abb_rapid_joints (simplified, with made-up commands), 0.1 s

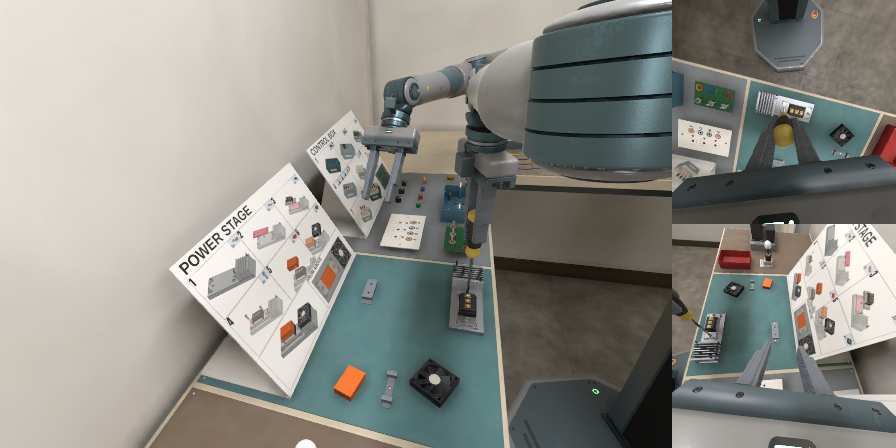R joints 54 62 -60 111 -94 55 -19, 612 -248 183, 32 56 -77, 87 -50 0, 48. L joints 92 7 -100 113 -93 80 -70, 445 -67 180, 0 0 -100, -6 100 0, 29. Torso joints 837. Camera 679 486 556, 5 -86 -51, -99 1 -10
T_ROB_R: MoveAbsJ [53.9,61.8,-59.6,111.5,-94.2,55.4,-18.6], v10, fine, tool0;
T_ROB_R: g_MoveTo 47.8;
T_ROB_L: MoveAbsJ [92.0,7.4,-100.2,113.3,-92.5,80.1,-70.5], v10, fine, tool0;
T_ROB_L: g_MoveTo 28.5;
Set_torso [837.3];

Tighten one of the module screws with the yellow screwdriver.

T_ROB_R: MoveAbsJ [54.0,61.8,-59.5,111.5,-94.2,55.5,-18.5], v10, fine, tool0;
T_ROB_L: MoveAbsJ [92.7,7.3,-101.0,113.1,-92.1,79.1,-111.1], v40, fine, tool0;
T_ROB_L: g_MoveTo 18.0;
Set_torso [836.2];
